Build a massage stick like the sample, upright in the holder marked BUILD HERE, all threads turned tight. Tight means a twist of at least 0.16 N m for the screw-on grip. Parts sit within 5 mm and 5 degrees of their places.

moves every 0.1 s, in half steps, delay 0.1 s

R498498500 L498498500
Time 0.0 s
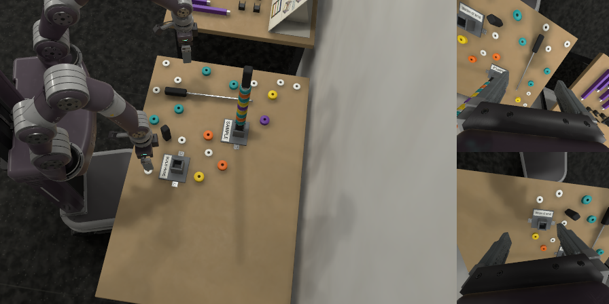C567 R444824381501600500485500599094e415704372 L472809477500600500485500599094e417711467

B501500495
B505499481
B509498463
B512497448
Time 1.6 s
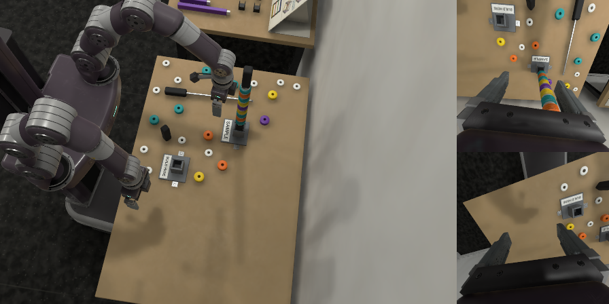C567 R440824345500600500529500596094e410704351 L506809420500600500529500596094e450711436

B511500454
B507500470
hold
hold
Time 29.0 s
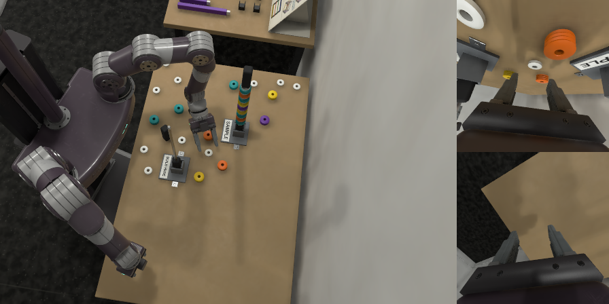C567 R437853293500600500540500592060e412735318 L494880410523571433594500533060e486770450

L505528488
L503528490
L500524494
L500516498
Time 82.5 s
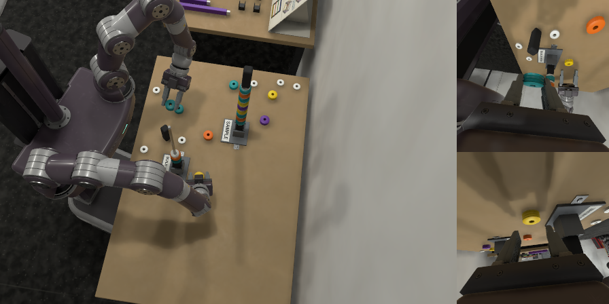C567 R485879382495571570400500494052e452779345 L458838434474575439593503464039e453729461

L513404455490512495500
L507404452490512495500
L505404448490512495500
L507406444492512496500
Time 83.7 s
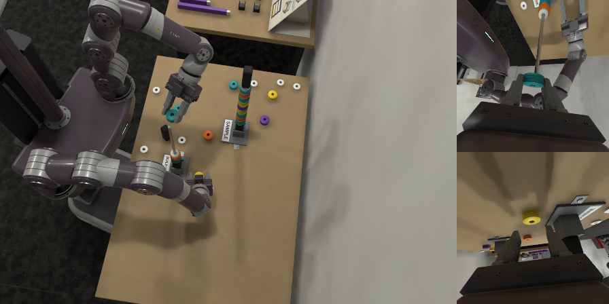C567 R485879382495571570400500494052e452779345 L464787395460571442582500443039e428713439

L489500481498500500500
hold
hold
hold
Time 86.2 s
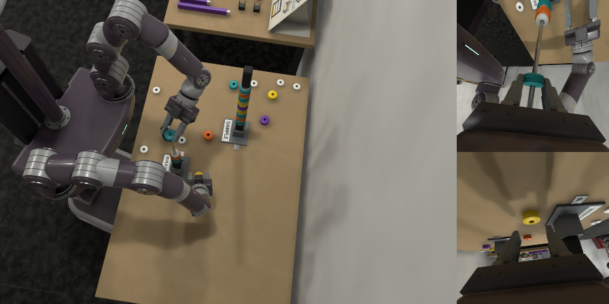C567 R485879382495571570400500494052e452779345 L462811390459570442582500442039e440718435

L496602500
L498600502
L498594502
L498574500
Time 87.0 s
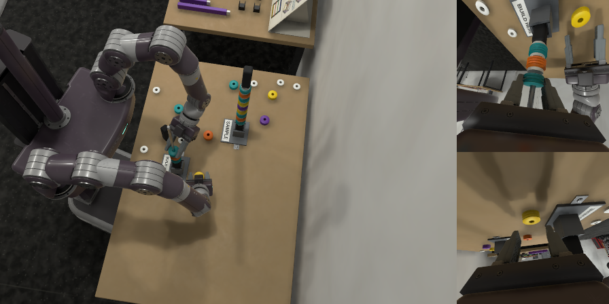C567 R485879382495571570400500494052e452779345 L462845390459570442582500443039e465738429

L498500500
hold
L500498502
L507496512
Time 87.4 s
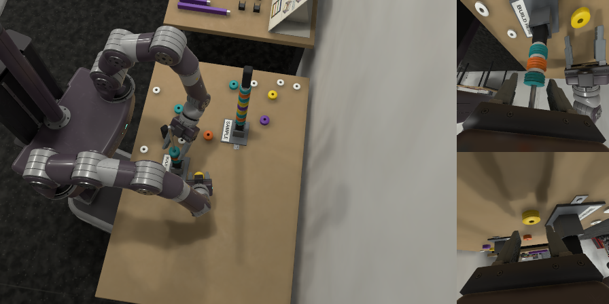C567 R485879382495571570400500494052e452779345 L462845390460571442582499442061e465739429

L517498527500498500500
L531506550502490502500
L544514569502484502500
L552522579500476502500
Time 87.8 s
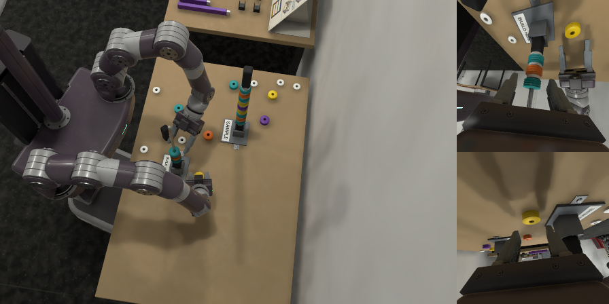C567 R485879382495571571400500494052e452779345 L468846398462570440585501447061e467739434

L556530583500470502500
L557536585502466502500
L557538585504464500500
L559538585504462500500
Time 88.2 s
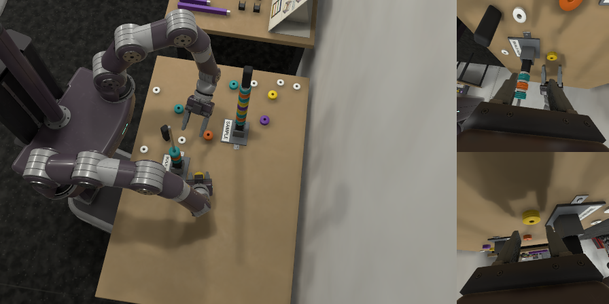C567 R485879382495571570400500494052e452779345 L480853417475570433595502467061e473746450

L562536583504462500500
L564534584504462498500
L566532584504460498500
L566532584504460496500
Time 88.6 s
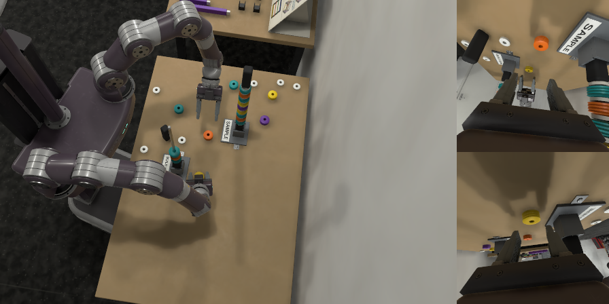C567 R485879382495571570400500494052e452779345 L494860435495571430600503495061e474754466

L568532584504462496500
L568530582504462496500
L568528582504460496500
L568524582502460498500
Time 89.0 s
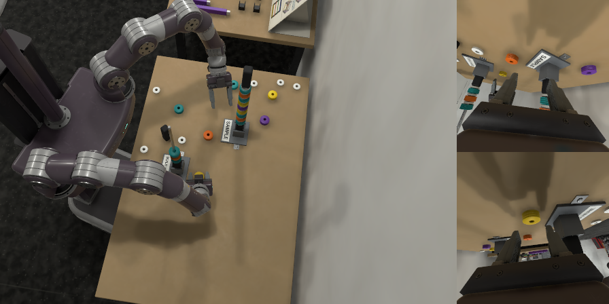C567 R485879382495571570400500494052e452779345 L509867454516572432597501524061e474763477

L568522584502460498500
L568520584502460498500
L568518584502460496500
L568514582500460496500
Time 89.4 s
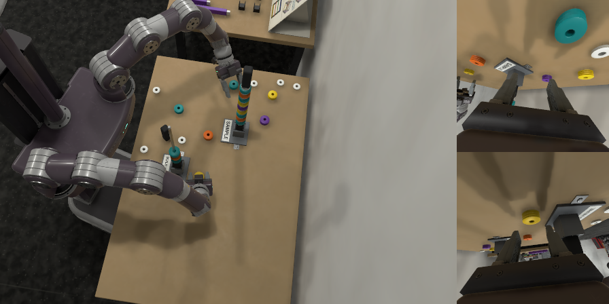C567 R485879382495571570400500494052e452779345 L524873472535572440586500551061e473771485

L566512580500460498500
L560512575500462498500
L552514567500468498500
L537516548500476498500
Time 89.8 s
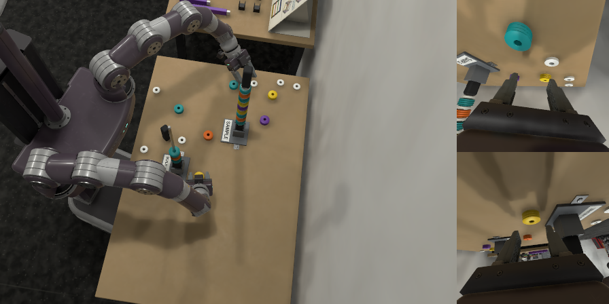C567 R485879382495571570400500494052e452779345 L538876489551571451569500572061e473781490

L523516527500484498500
L511508513
hold
hold
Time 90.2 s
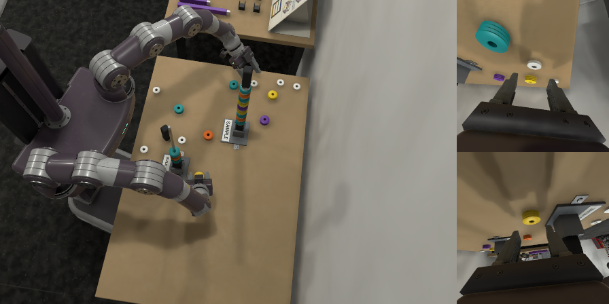C567 R485879382495571570400500494052e452779345 L542879495555571456562500578061e473787491

L498498498
hold
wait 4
L496496498
hold
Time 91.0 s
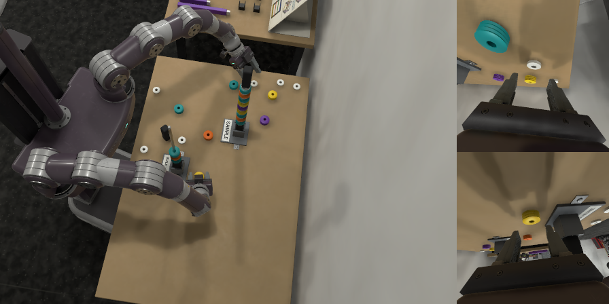C567 R485879382495571570400500494052e452779345 L542879495555571456562500578061e473788491

hold
L498496500
hold
L500500498
L502504494
L505512490
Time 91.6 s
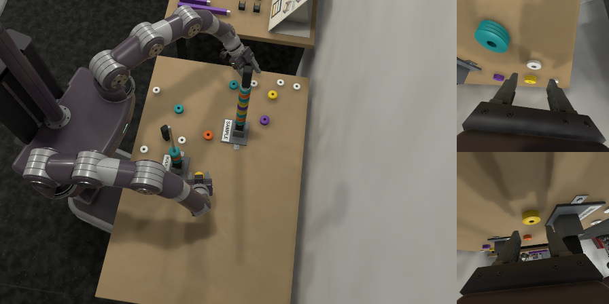C567 R485879382495571570400500494052e452779345 L542879495555571456562500578061e473788491

L507524488
L507530488
L507526490
L502518494
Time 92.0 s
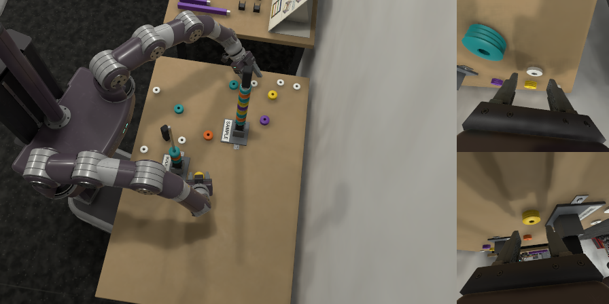C567 R485879382495571570400500494052e452779345 L544885492555571456562500578061e474793490

L498510498
L498504500
hold
hold
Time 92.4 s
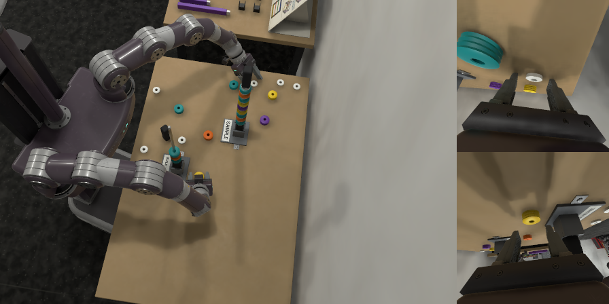C567 R485879382495571570400500494052e452779345 L545888492555571456562500578061e474796489

L498496500500500500460
hold
hold
hold
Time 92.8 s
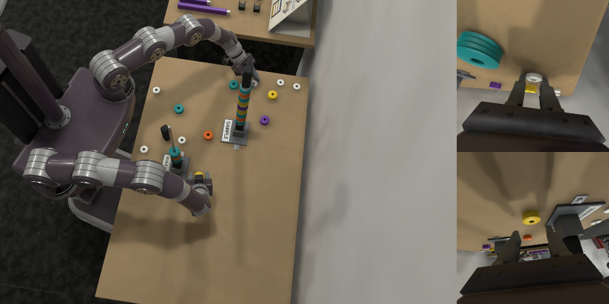C567 R485879382495571570400500494052e452779345 L545888492555571456562500578030e474797489

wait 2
L496482496
L492464492500502500500
L483444479500508500500
L472432462500512498500
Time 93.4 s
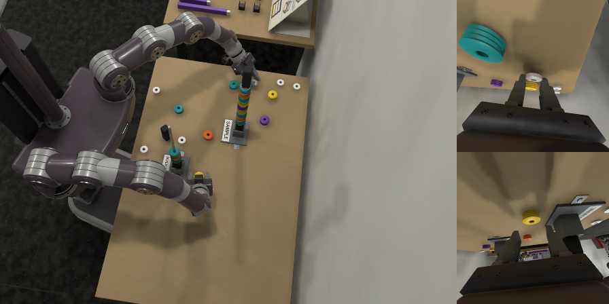C567 R485879382495571570400500494052e452779345 L545885492555571456562500578030e474792489

L463424448498518498500
L455420437498522498500
L452422431498524500500
L450426429498526500500
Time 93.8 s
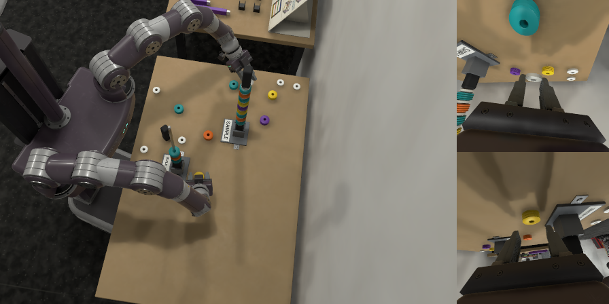C567 R485879382495571570400500494052e452779345 L537869481551570450571498571030e473773486

L448428431498528498500
L448426431498528498500
L446424431498530500500
L446424433500530500500
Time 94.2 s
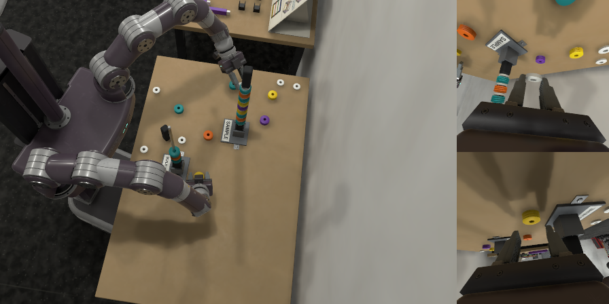C567 R485879382495571570400500494052e452779345 L526853467542569442583497556030e469756480

L447424435500532500500
L447422435498534500500
L445422437498534502500
L443422439500534502500
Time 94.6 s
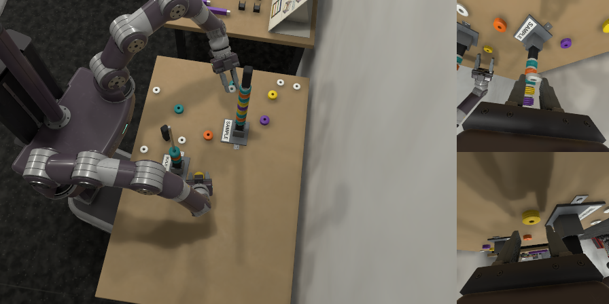C567 R485879382495571570400500494052e452779345 L515837453528570434593497537030e463741471

L443422437500534502500
L443424437500536502500
L443426437500536502500
L443428437498536500500
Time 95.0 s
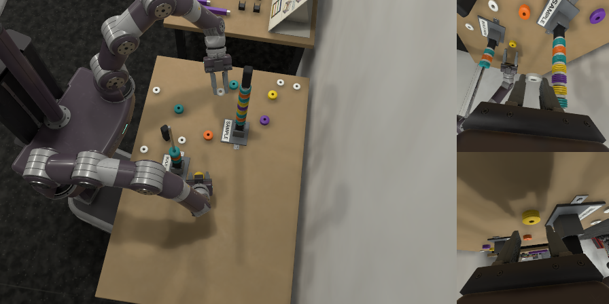C567 R485879382495571570400500494052e452779345 L504821439511570430599497513030e455729461

L441430435498536502500
L440430433500536502500
L440434431500536502500
L438436430500536502500
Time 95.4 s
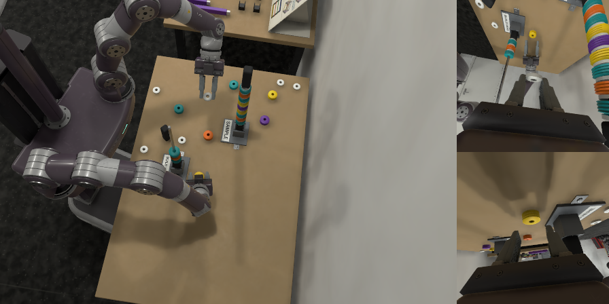C567 R485879382495571570400500494052e452779345 L491806425492571430599498487030e446721452

L438440430500536502500
L438442428500536502500
L436448426498534502500
L436454424498530502500
